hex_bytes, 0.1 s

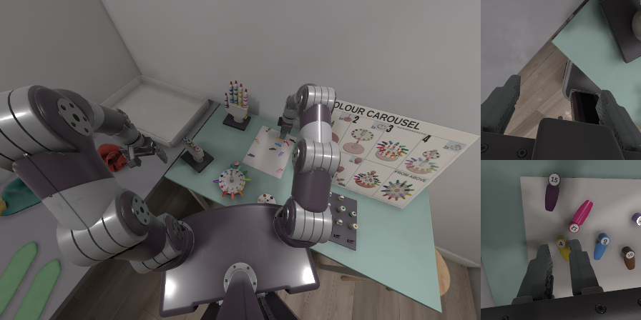R 238 710 576, -1 100 0, -25 0 -97, 23. L -357 562 322, 0 100 1, 99 0 14, 94. Base. Camera 745, 0 86 50, 100 0 0

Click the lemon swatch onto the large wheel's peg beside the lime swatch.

7FF800813800800800C0A800800800800800800000800800800
